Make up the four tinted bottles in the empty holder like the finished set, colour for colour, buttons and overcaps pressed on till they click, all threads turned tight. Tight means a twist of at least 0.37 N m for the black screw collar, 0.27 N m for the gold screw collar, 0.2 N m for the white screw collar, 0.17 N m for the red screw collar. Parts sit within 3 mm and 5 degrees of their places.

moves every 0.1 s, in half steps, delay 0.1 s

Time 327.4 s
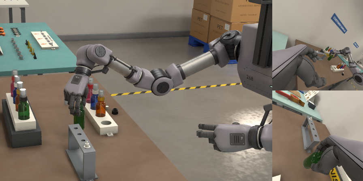C521 R454670631500600501468501405034t515522624i523571625m505570625r489540560l473538554e532651671 L564639536475534591596500526063t515492624i524415625m505415625r489459566l473462559e666666524

hold
hold
Rr500501499l500501498
R503500503
R512498511497504500500
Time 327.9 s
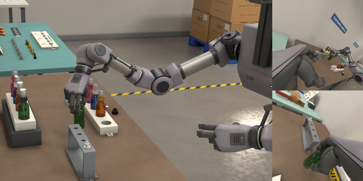C521 R454669631500600501468501405034t515522624i523571625m505570625r488542557l472539551e531651670 L564639536475534591596500526063t515492624i524415625m505415625r489459566l473462559e666666524

R525496526493510502500
R546494548489518500500
R562492566486524501500
R572496575485528502500
R574502574485526502500r500501499l500501500
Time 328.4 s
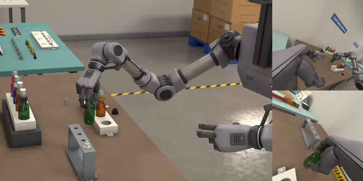C521 R465668642497600492454492412034t515522624i523571625m505570625r488542556l472540551e538663687 L564639536475534591596500526063t515492624i524415625m505415625r489459566l473462559e666666524

R569508567485524502500
R557514556487520502500
R540512540490514502500
R523508522494508500500
R509504505497502500500
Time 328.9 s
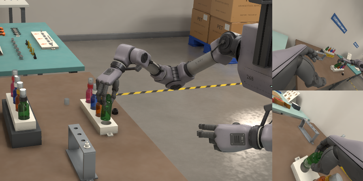C521 R480670657492598483439481423034t515522624i523571625m505570625r488543556l472540551e553665728 L564639536475534591596500526063t515492624i524415625m505415625r489459566l473462559e666666524

hold
hold
R499500501
hold
hold
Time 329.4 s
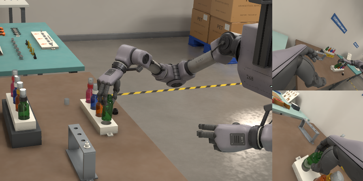C521 R480670657492598482439481423034t515522624i523571625m505570625r488543556l472540551e555664731 L564639536475534591596500526063t515492624i524415625m505415625r489459566l473462559e666666524

hold
R499508501
R499516504
R500518503
R500516503
R502510504
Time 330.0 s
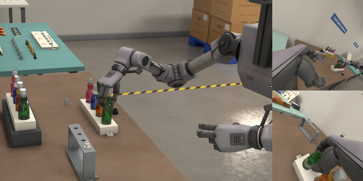C521 R480673657492598482439481423034t515522624i523571625m505570625r488543556l472540551e556664732 L564639536475534591596500526063t515492624i524415625m505415625r489459566l473462559e666666524

R502504507501500499500
R499502501510502495500
R494504489518502492500
R492508479522500491500
R493510478524500489500
